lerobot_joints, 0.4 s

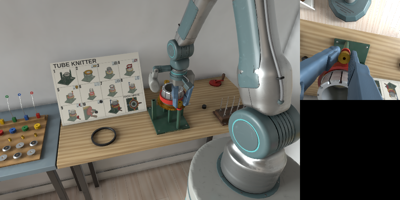R joints -28 20 132 1 29 17, 372 184 153, -2 0 -100, -17 98 0, 24. Torso joints 187. Base. Camera -370 258 727, 80 4 -60, 3 -100 -3
{"j1.pos": -27.8, "j2.pos": 19.8, "j3.pos": 131.5, "j4.pos": 1.1, "j5.pos": 29.3, "j6.pos": 16.8, "grip.pos": 27, "t1.pos": 187.3, "forward.pos": 0.0, "left.pos": 0.0, "turn_left.pos": 0.0}

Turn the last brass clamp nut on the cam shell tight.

{"j1.pos": -27.0, "j2.pos": 20.1, "j3.pos": 130.7, "j4.pos": 0.3, "j5.pos": 29.1, "j6.pos": 70.1, "grip.pos": 0, "t1.pos": 187.4, "forward.pos": 0.0, "left.pos": 0.0, "turn_left.pos": 0.0}
